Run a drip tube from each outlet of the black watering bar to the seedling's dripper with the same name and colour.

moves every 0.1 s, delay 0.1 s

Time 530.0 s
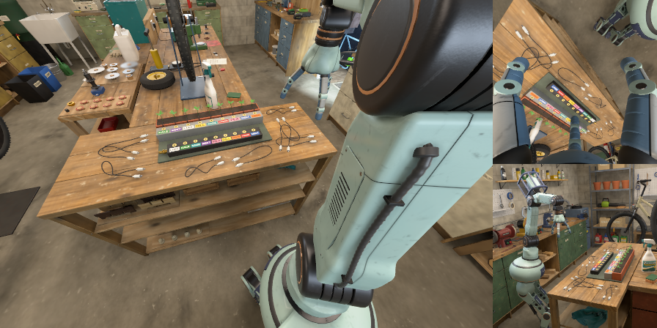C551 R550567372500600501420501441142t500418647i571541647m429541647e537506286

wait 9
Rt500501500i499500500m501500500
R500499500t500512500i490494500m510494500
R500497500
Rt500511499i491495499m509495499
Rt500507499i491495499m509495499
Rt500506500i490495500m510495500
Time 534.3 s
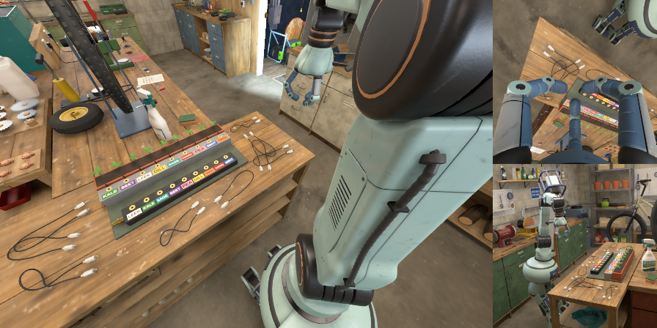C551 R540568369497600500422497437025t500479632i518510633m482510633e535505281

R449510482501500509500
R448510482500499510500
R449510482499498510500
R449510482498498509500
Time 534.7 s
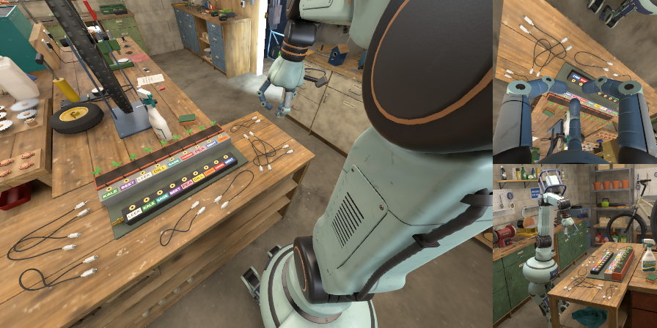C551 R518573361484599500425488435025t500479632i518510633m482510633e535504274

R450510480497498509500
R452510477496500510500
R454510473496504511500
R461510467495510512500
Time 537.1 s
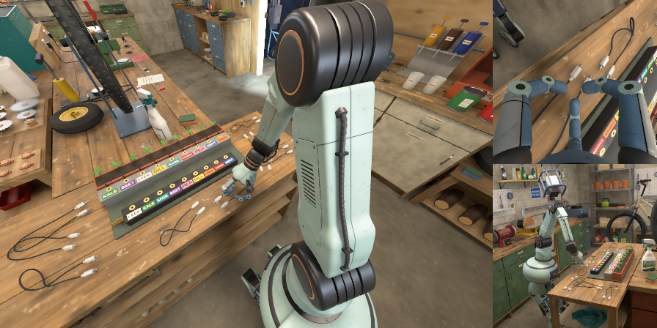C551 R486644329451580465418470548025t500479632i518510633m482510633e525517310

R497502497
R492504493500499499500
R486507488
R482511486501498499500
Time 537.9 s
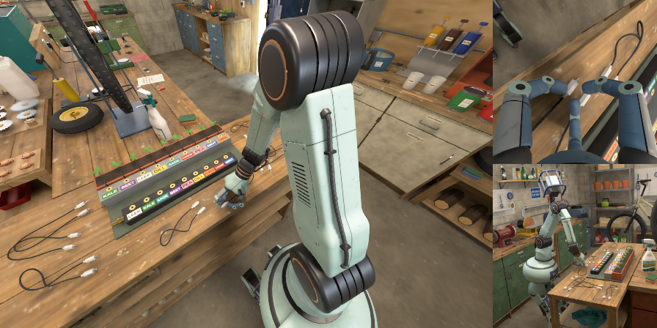C551 R480651323453581465416471546025t500479632i518510633m482510633e520520312

R501505501
R500504501i495497500m504497500
R499504501t500504501i495498500m504497500
Rt500503501i495498500m504497500
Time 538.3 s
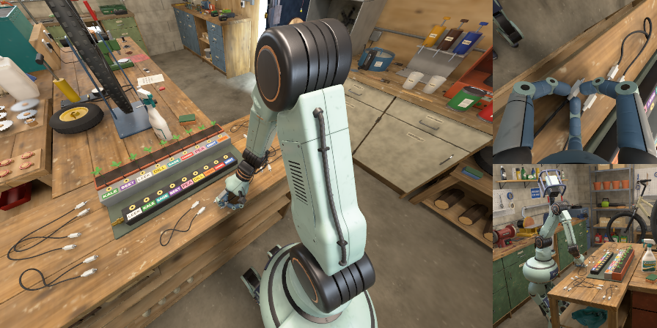C551 R480654324453581465416471546016t500485632i514508633m486509633e519522315

R498505500t500504501i495497500m504497500
Rt500501499i496498498m502497498
R498503500t500502498i494497496m504496496
R498499500500499500500
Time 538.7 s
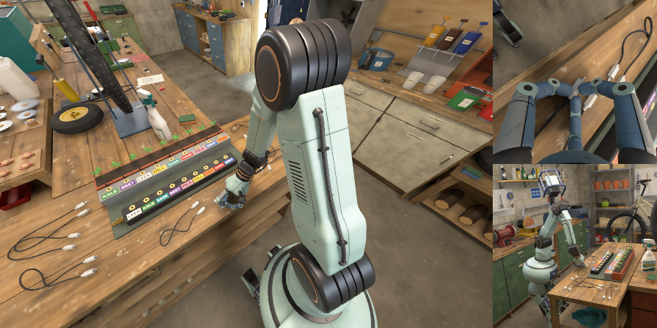C551 R480654324453581465416471546012t500487633i512507633m488508633e519522315

R499490500i496498497
R500480499i499499500
R501471499t500504498i499499501m504497498
R500469500t500505497i499499500m504497498
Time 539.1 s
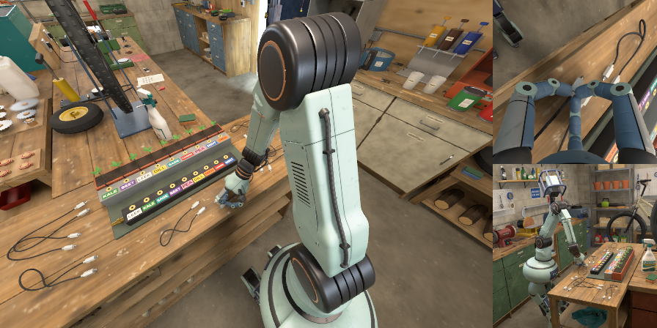C551 R480649323453581465416471545007t500487632i508505630m490506631e520519311

R500474500i495497497m505497497
R500483500t500505498i494497496m506496496
R500492500t500505497
Rt500506497i495497497m507495495
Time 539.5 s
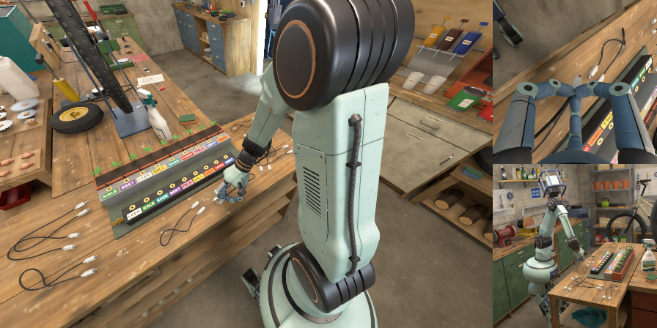C551 R480638324453581465416471545002t500489631i506503629m492506631e524513302

Ri494497496m508494494
Rt500507496m509494494
Ri493496496m509493493
hold
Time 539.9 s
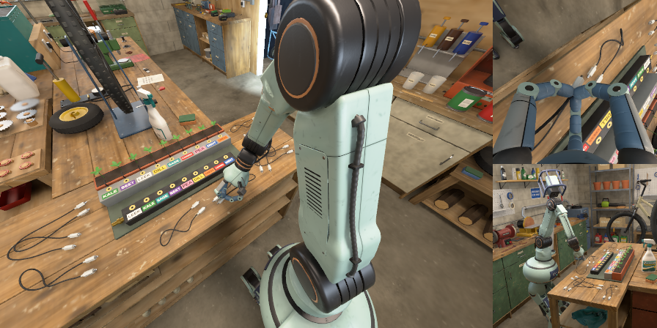C551 R480638323453581465416471545001t500490632i505503629m492506632e524513302

R500497500
R499491501501500500500
R497482502502498498500
R493472503504494494500
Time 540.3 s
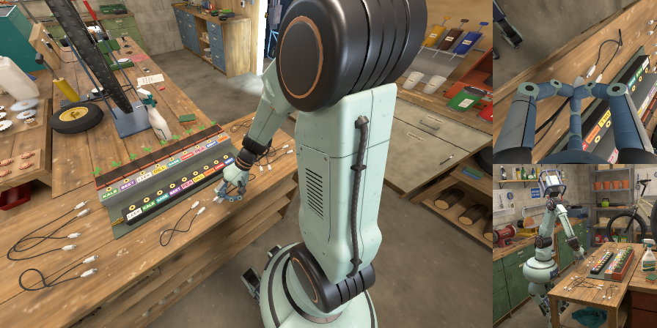C551 R480635324453581465415471545001t500490632i505503630m492506632e525512298

R488467505506490488500
R481469508507488482500
R474476513509488479500t500508495i493496495m510493492
R467484517512490477500
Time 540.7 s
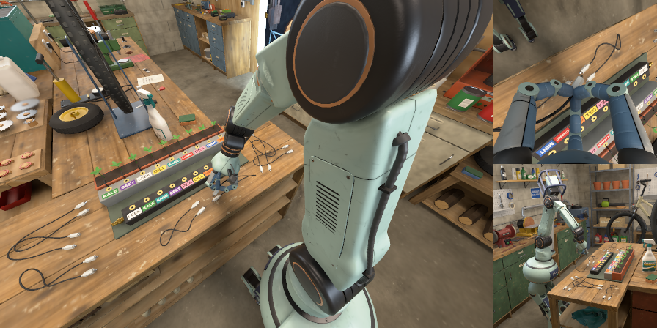C551 R473622327476592468405485529001t500490632i505502630m492506632e523509291

R461489519515493477500
R457495520519497478500t500509494i492496494m511493491
R456499521523499480500t500510493i490495493m513492490
R457500521525502483500t500511492i489494491m514491488
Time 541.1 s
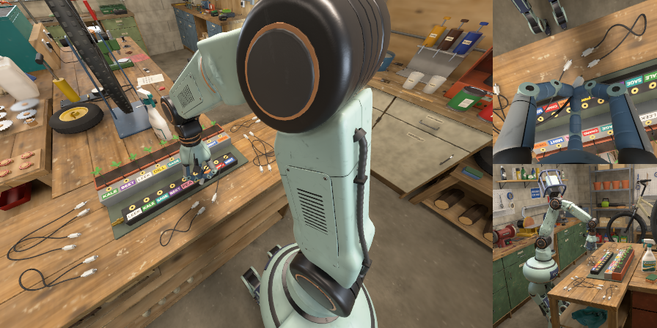C551 R457618336511599491403513520001t500490632i505503630m492506632e508516294

R460502519527504487500
R464505517529504490500i488493490m515490487
R469510514527504492500
R478518510520503493500
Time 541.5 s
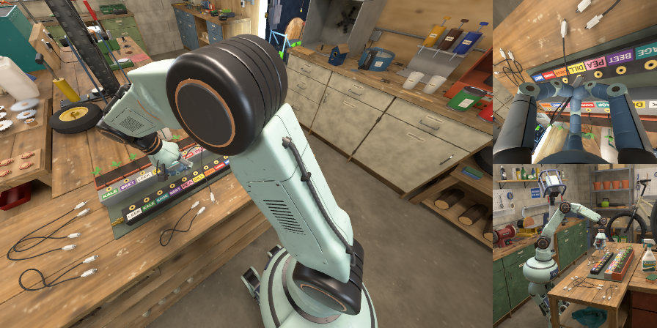C551 R442619344529593524407521530001t500490633i505503630m492506633e495523294

R487522507513502495500
R495518504i489494491m514491488
R499511502t500509494i492496494m511493491
hold
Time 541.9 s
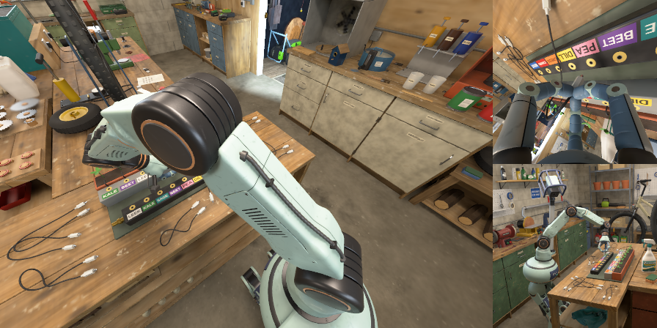C551 R435626348536583542410520537001t500490633i505503630m492506633e484531294

hold
Rm511492491
hold
R500502499
R499507499
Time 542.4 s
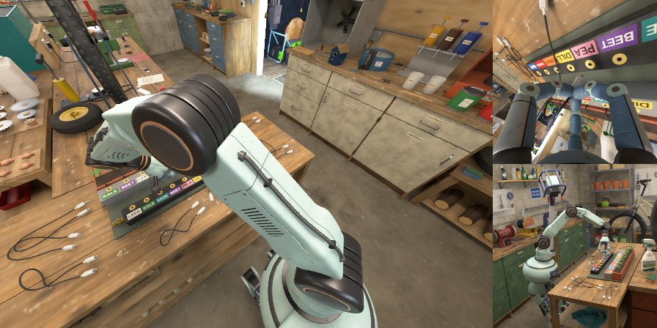C551 R435627348536584541409520537001t500490633i505503630m492506633e483532294

R498512499
R498515499
R499516499
R500512500
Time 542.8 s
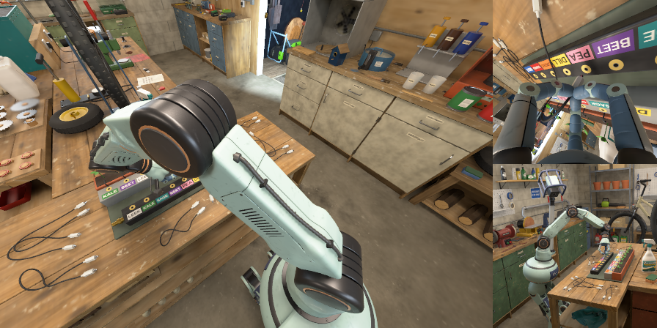C551 R435633347536584541410520537001t500490633i505503630m492506633e481534295

R500509500
R500509500
R500511500i491495494
R500514500t500510493i490494492m513491489
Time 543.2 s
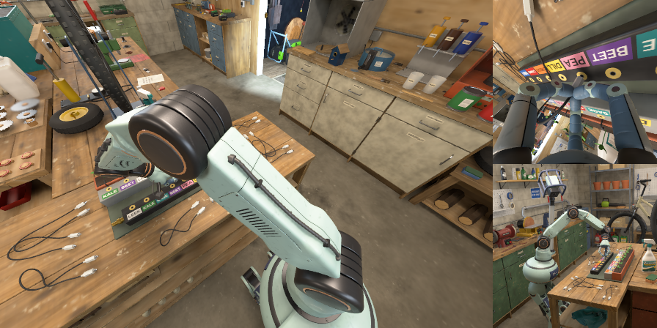C551 R434636347536584542409520537001t500490633i505503630m492506633e480535296

R500516500t500511492i489494491m515490487
R501518501t500512493i489493491m516490487
R501516501
R500516501i489494492
